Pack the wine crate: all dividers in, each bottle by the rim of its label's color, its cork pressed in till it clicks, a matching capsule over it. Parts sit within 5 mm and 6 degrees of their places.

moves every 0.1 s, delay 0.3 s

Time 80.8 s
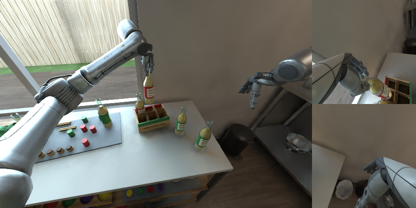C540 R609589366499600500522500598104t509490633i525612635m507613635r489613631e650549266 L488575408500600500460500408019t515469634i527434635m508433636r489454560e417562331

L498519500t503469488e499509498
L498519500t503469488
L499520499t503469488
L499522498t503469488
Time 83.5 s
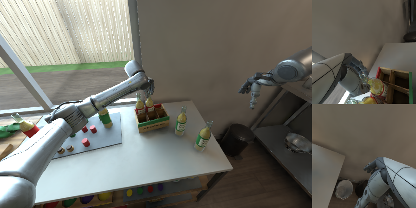C540 R609589366499600500522500598104t509490633i525612635m507613635r489613631e650549267 L488614409500600500460500408024t515472634i527432635m507432636r489454560e416585326

Li499493500r500503507
Lt500502500r500503507
L499494498t500501500i499499500m499498500r500501506
L499484498t500502500i500496500m499496499r500500504
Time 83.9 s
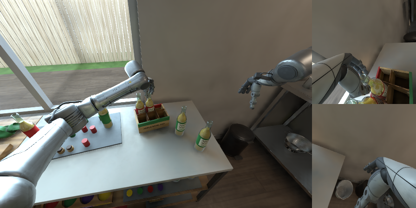C540 R609589366499600500521500598104t509490633i525612635m507613635r489613631e650549267 L488614409500600500460500408035t514476634i526425635m507425636r489455563e416585325

L498474498500499500500
L497467498500498500500t500501500m500498500r500500501e500481506
L487468495500496500500r500500501e492483503
L469476490500494500500e478490496
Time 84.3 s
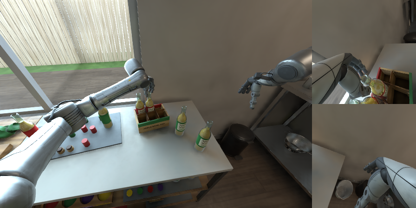C540 R609589366499600500522500598104t509490633i525612635m507613635r489613631e650549267 L488611409500600500460500408041t514478634i526421635m507421635r489457570e416583326

L453485486500493499500
L445492483500492499500
L443498482499492500500
L443499482499492501500
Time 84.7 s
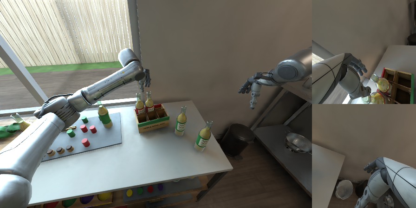C540 R609589366499600500522501598104t509490633i525612635m507613635r489613631e649549267 L483600407500600500465500406043t514479634i526420635m507420636r489457571e410578326

L443499482499493501500
L444499482499493500500
L443499482499493500500
L442499482500492500500e464496471
